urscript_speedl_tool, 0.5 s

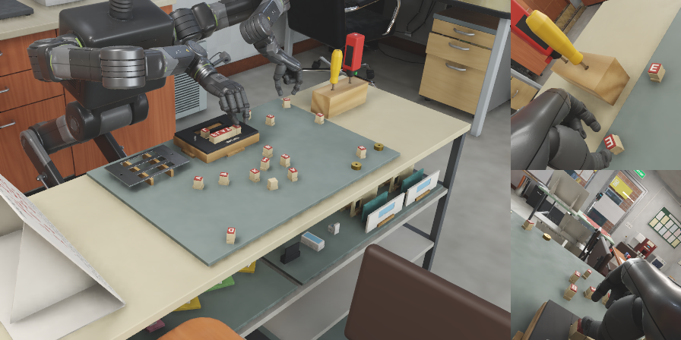R -9 706 1410, 33 88 -34, 62 -47 -63, 11, tips 15 30 124, 15 68 125, 7 44 74, -10 40 66, -22 39 59. L 130 730 1665, 0 100 0, -96 0 -27, 14, tips 15 -26 125, 15 -68 125, 6 -43 74, -10 -40 66, -21 -39 59. Base. Camera 793, 2 52 85, 100 -4 0

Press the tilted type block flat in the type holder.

speedl(in_tool([0.001, 0.009, -0.016, 0.00, 0.00, 0.00]), a=5) # right
rq_move(206) # right
set_thumb([-0.001, -0.008, 0.000]) # right
set_index([0.000, 0.000, 0.000]) # right
set_middle([0.000, 0.000, 0.000]) # right
set_ring([0.000, 0.000, 0.000]) # right
set_little([0.000, 0.000, 0.000]) # right
speedl(in_tool([0.000, 0.000, 0.000, 0.00, 0.00, 0.00]), a=5) # left
rq_move(217) # left
set_thumb([0.000, 0.000, 0.000]) # left
set_index([0.000, 0.000, 0.000]) # left
set_middle([0.000, 0.000, 0.000]) # left
set_ring([0.000, 0.000, 0.000]) # left
set_little([0.000, 0.000, 0.000]) # left
set_base([0.000, 0.000, 0.000])
